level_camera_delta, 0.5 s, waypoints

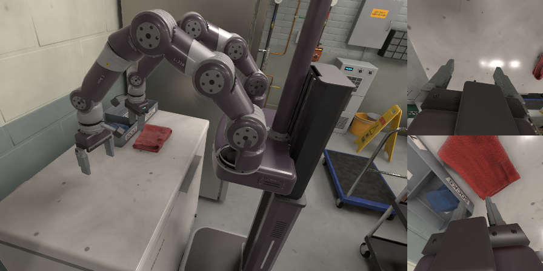R -238 522 867, -6 99 10, 78 11 -62, 47. L -292 506 585, 0 100 0, 39 0 92, 94. Base. Camera 1484, 6 54 84, 99 -10 0

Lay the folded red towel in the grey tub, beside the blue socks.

R517514489503430486503 L500500500500500500501 B500500500
